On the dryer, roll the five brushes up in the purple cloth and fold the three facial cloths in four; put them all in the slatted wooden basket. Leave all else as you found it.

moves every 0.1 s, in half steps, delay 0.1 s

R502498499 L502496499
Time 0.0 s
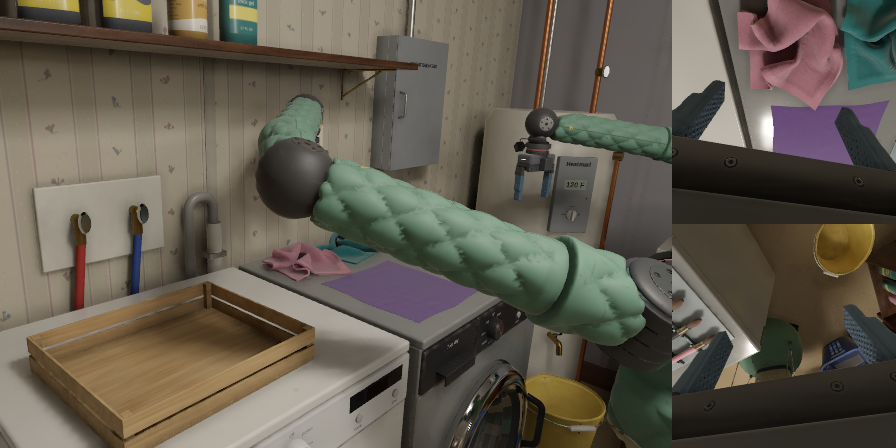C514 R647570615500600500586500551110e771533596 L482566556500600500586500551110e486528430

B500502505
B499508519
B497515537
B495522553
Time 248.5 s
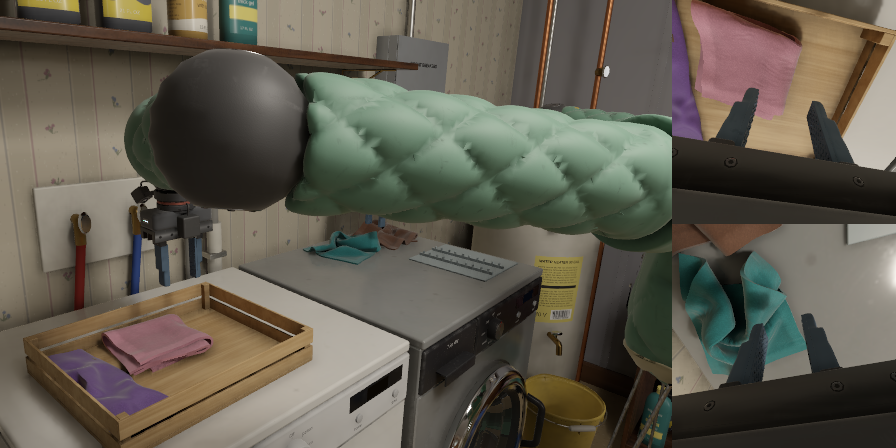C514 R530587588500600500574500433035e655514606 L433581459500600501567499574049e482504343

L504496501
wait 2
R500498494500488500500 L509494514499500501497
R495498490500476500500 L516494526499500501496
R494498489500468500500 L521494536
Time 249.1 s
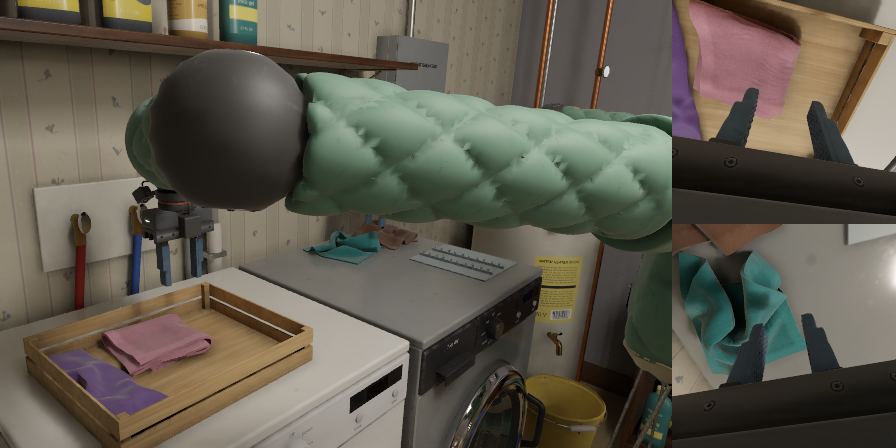C514 R529587588500600500577500437035e654514606 L434581461500600500567500574046e481504345

R495498490500468500500 L518494536
R495496487500468500500 L518492536500498500500
R495496487499470499500 L519494535e489490547
R495498487499470499500 L521494536500498500500e487494551
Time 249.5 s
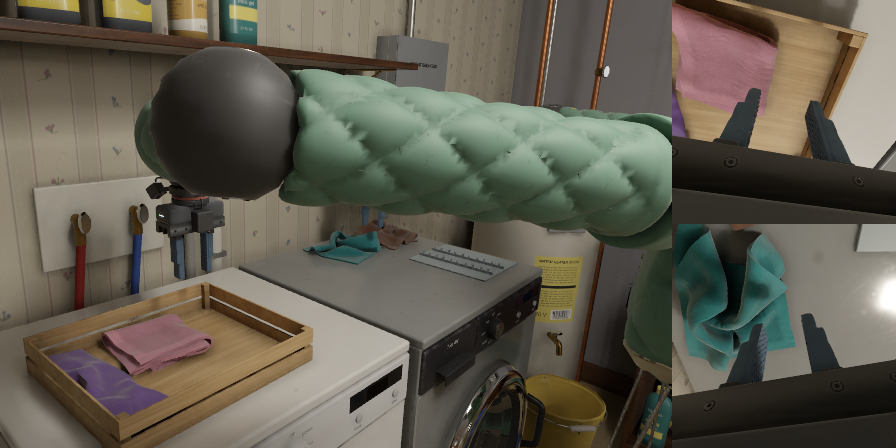C514 R528587585500600500590500456035e652515605 L437580468500600500566500575045e480503350

R494498489500468500500 L521494539500498500497e487498551
R495498490500468500500 L519496538500498500500e487502551
R494498489500468500500 L520496540501498501500e489496553
R494500489500468500500 L521496539501496501500
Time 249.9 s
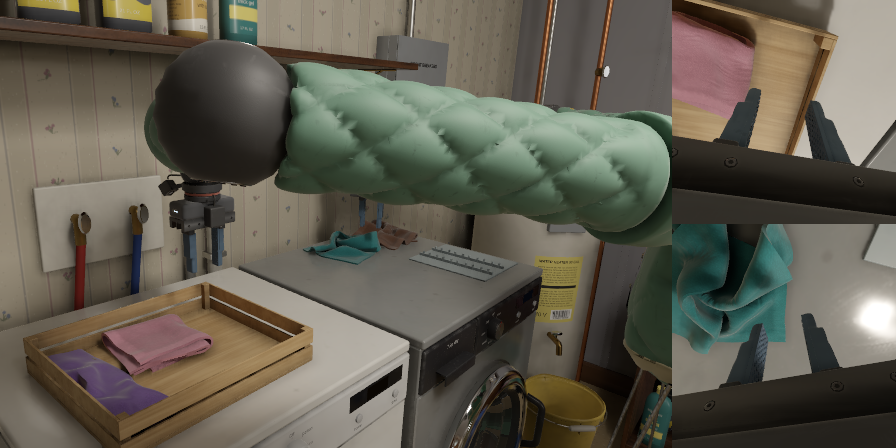C514 R526587583501600500597499477035e650515604 L441580476500600500565500576042e478501357

R493500490500468500500 L522496540
R494500492500468500500 L522496540500498500500
R493500490500468500500 L522498543500496500500
R493500490500468500500 L521498545
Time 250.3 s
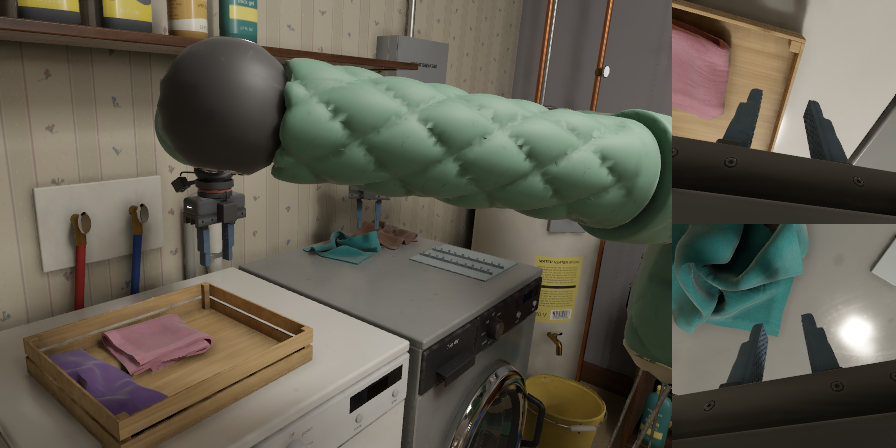C514 R524588581501600500600499500035e648516604 L445580485500600500564500577042e477501364

R491502489499468501500 L521498545500496500497
R491504489499466501500 L522498543500496500500e493496560
R493504490500466500500 L522498543500494500500
R493502490500468500500 L521498545
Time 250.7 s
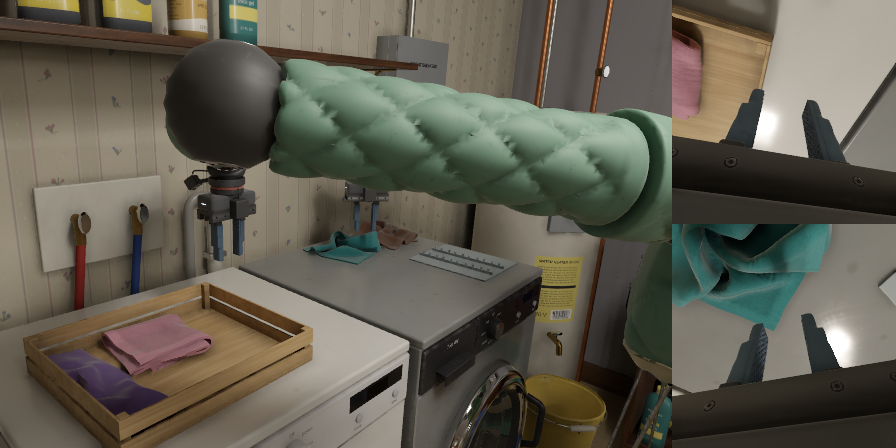C514 R522589579501600500597500523035e645517603 L448581494500600500561500579039e476499373

R495504490500468500500 L523500546500496500500
R494506492500468500500 L523500546500496500500
R494506492500470500500 L522498543500494500500
R494506492500470500500e476510491 L522498543
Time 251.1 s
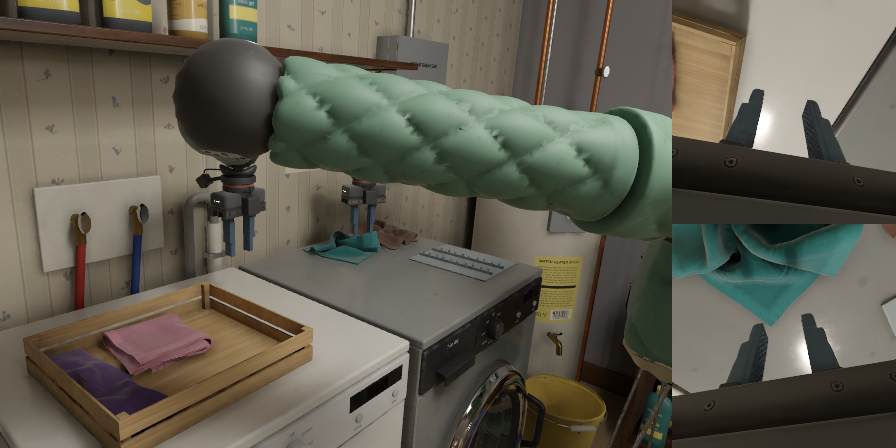C514 R520591578501600500589499545035e643518602 L452581503500600500559500581039e475499381

R496506493499470501500e480510492 L522500543501496501500
R497508494499470501500 L521500542501496501500e500504561
R498512496500470500500 L521502539500494500497
R496510496501470501500 L520494540
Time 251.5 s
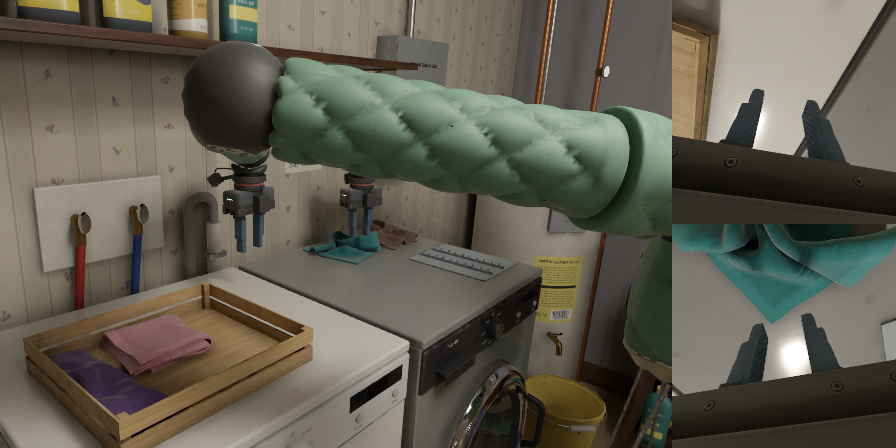C514 R518593576501600500578500563035e641518601 L456582512500600500556500583039e475498390

R497514497500470500500 L519500538500496500500
R497518497500470500500 L520502540500496500500
R497520497500472500500 L520502540500496500500
R499524499500476500500 L521500542501494501500
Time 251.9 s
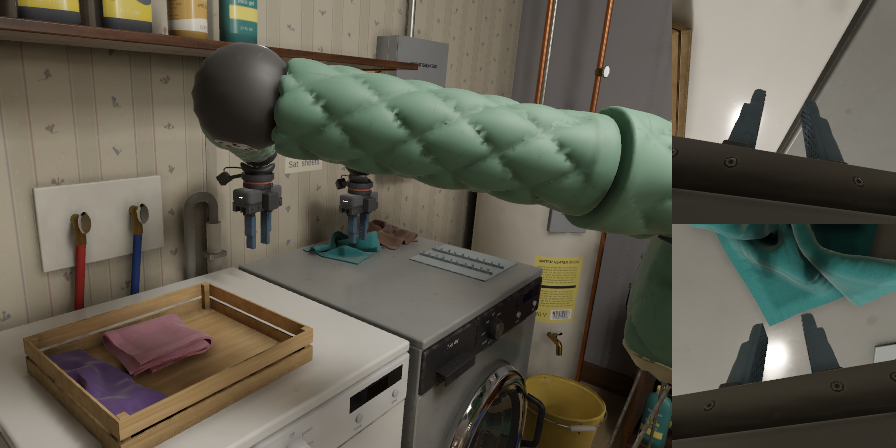C514 R517597576501600500563500578035e640521601 L460583520500600500553500585036e476499398

R499528499500480500500 L523500546501494501500e506506566
R501540499500486500500 L524504553499492501500
R501548499500490500500 L524506556499492501500
R503534500500494500500 L517504538500494500500
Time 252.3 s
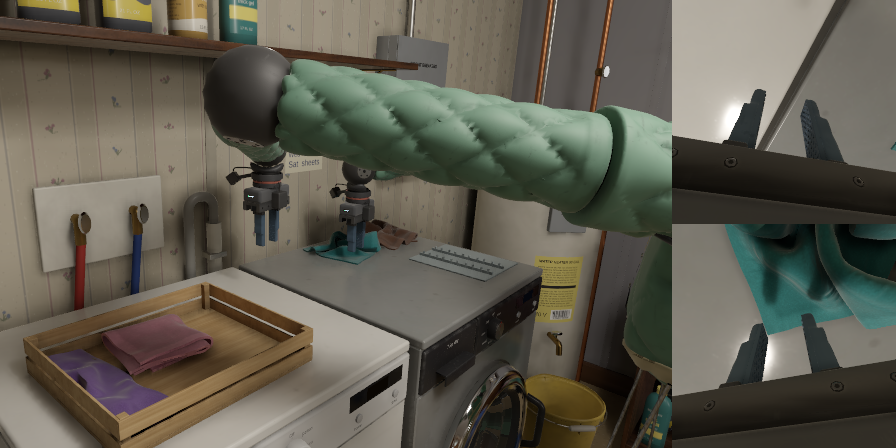C514 R517604575501600500552499585035e639525600 L464584530500600499549501587036e477499408

hold
hold
hold
hold
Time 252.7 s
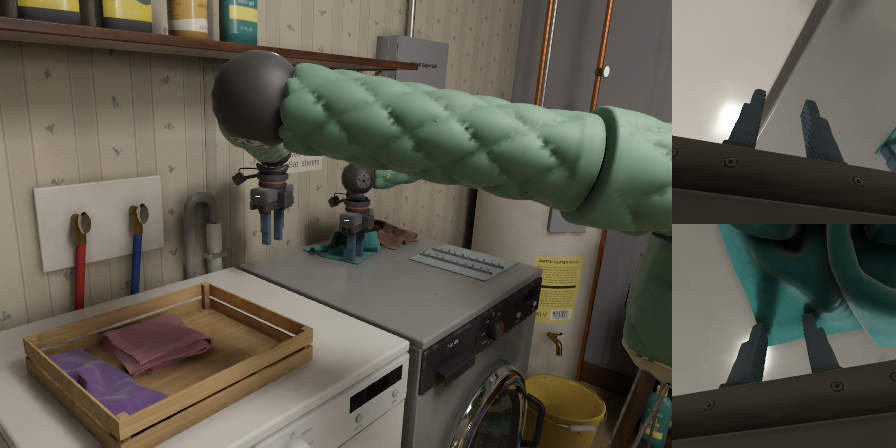C514 R517607575501600500550499586035e638526600 L465585533500600500548500588036e477499409

L503498500
R503500503 L501500501
R504500504
L501498499
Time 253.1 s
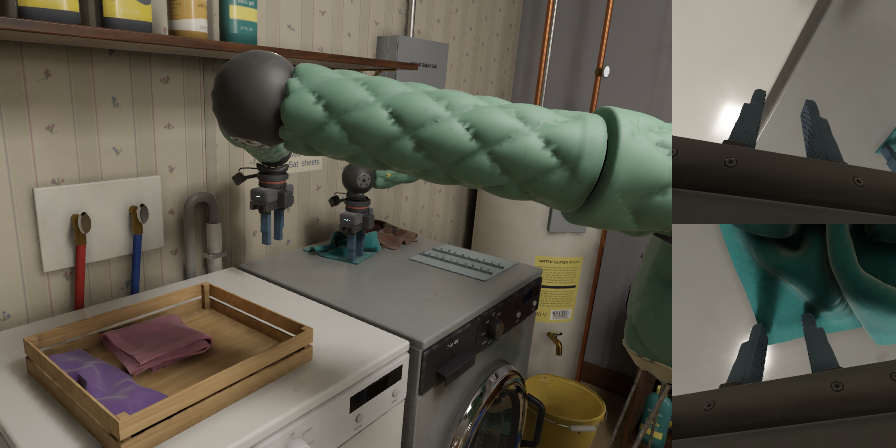C514 R517607576501600500551499586035e639526600 L465585533500600500548500588036e477500410

hold
hold
hold
R501498499
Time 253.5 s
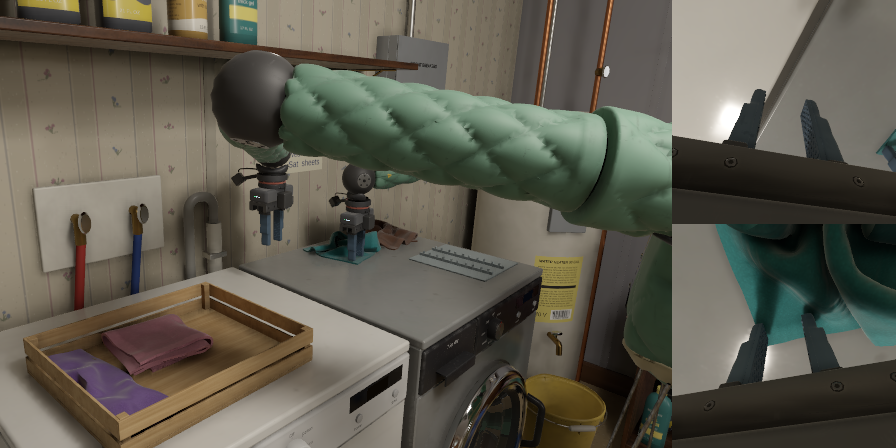C514 R517607576501600500551499586035e639526600 L465585533500600500548500588036e477500409

R500502497
R500504497
R503506497
R504504498
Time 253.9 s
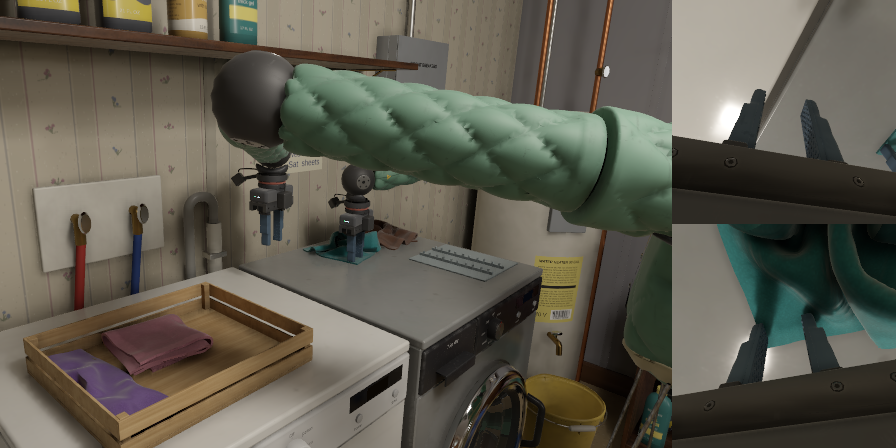C514 R516609575501600500551499586035e638527600 L465585533500600500548500588036e477500409

R503506500
R503506500
hold
R503506500499500501497
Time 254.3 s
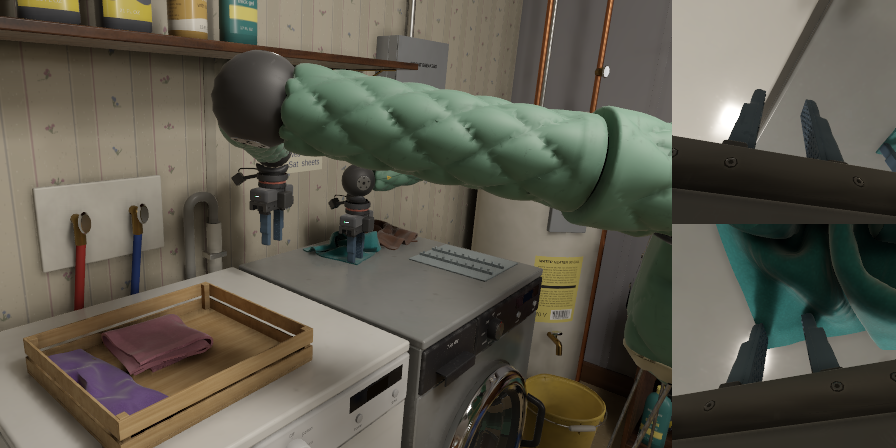C514 R516609575501600500551499586035e638527600 L465585533500600500548500588036e477500410

R504504501
R506504503500500500496
R506506505500500500496
R506504505500500500496
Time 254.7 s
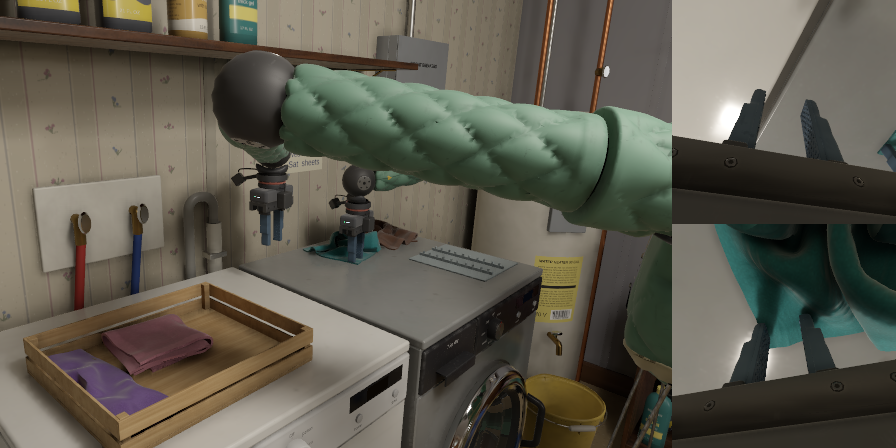C514 R517609576500600500550500586029e639527600 L465585533500600500548500588036e477500410

R506504505500500500496
R507504504500500500496
R507504504500500500496
R507504504500500500496
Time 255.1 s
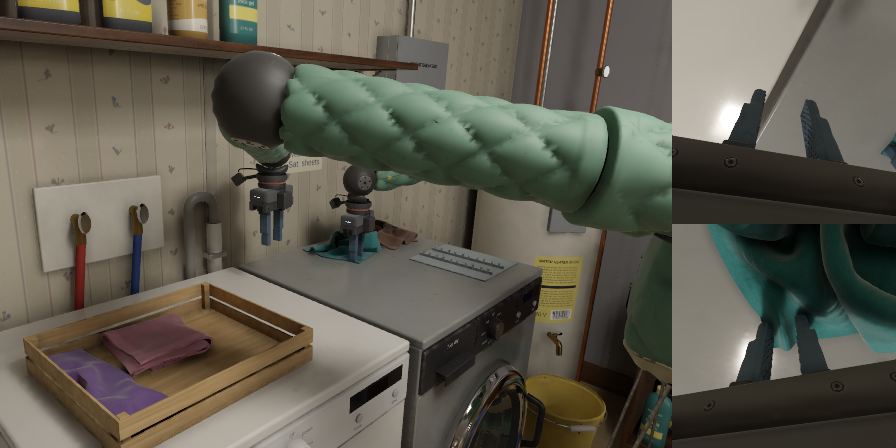C514 R517609577500600500550500586021e639527601 L465585533500600500548500588036e477500410

R507504504500500500496
R506504505500500500496
R506504505500500500496
R506504505500500500496
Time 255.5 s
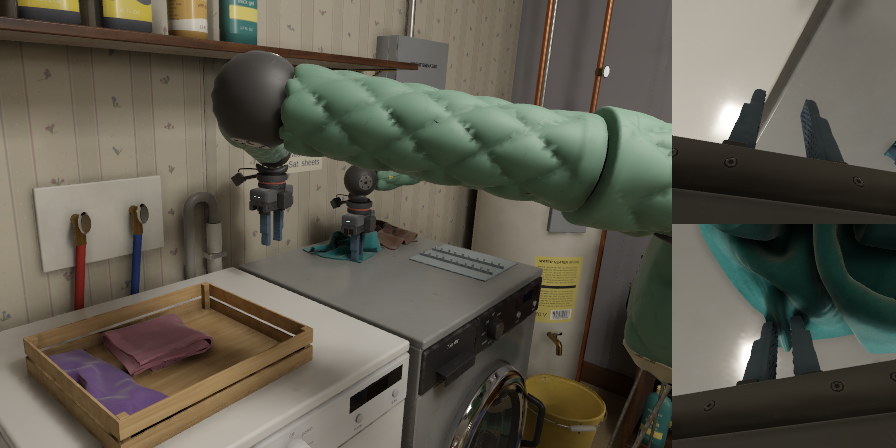C514 R518609578500600500550500586013e640527601 L465585533500600500548500588036e477500410

R507506504500500500496
R507504504500500500497
R507504504
R507506504500500500497
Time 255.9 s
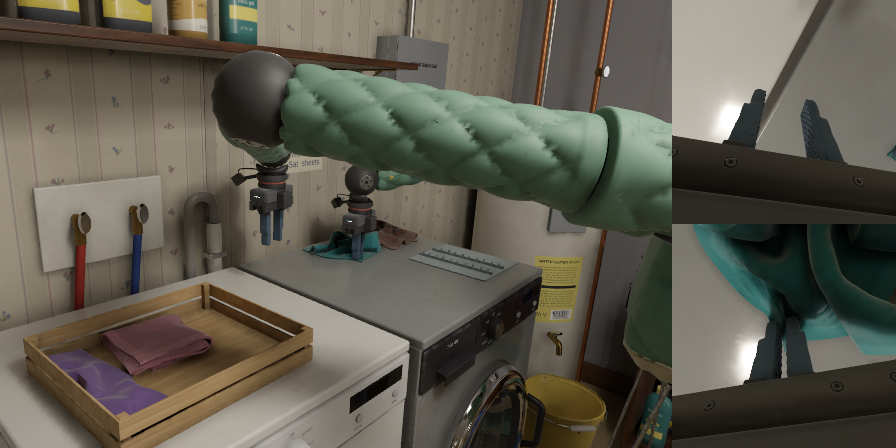C514 R518609578500600500550500587007e641527601 L465585533500600500548500588036e477500410

R506504503
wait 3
R504504501500502500506
hold
hold
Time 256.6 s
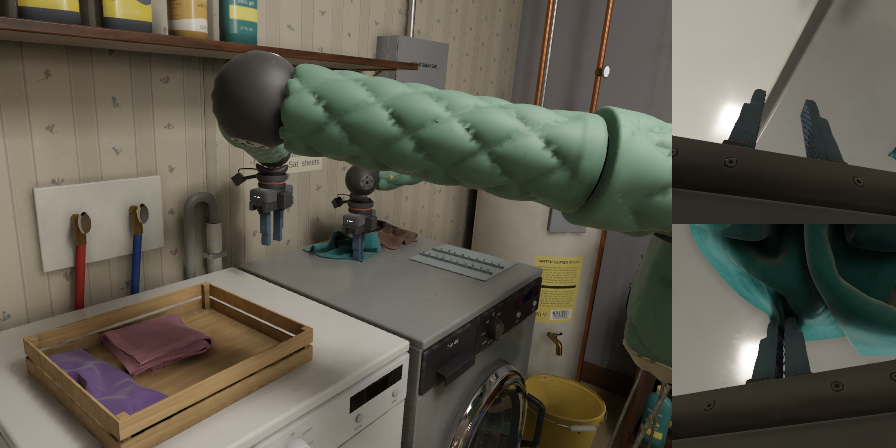C514 R518609579500600500550500586004e641527601 L465585533500600500548500588036e477500410

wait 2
R511484497
R518466492
R531460488500496500500
R542468482499494499500
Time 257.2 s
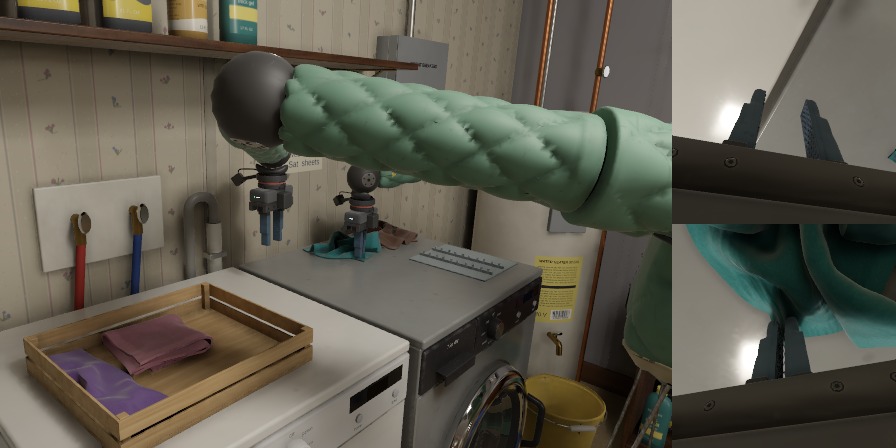C514 R520605578500600500551500586004e644525602 L465585533500600500548500588036e477500410

R549478477499492499500
R552486477500492500500
R549494480500494500500 L503498500
R546496483500496500500
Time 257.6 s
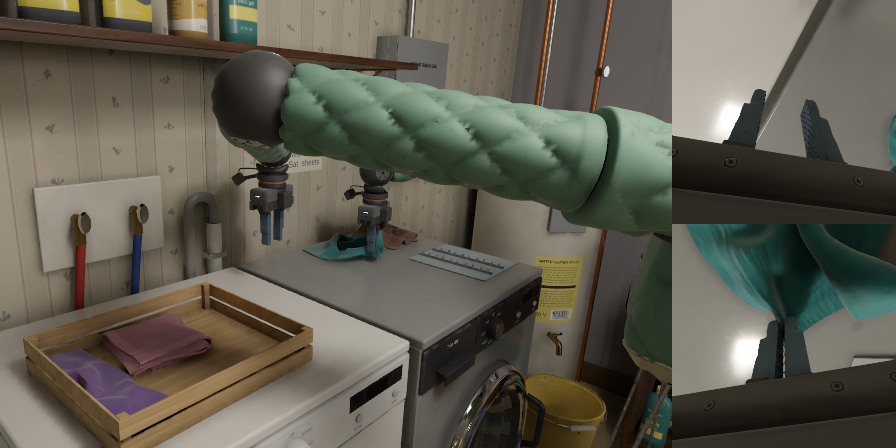C514 R530602574500600500546500589004e652523605 L465585533500600500548500588036e477500409

R545498485499496499500
R543496486500496500500
R541496486500496500500
R538496486e513500507
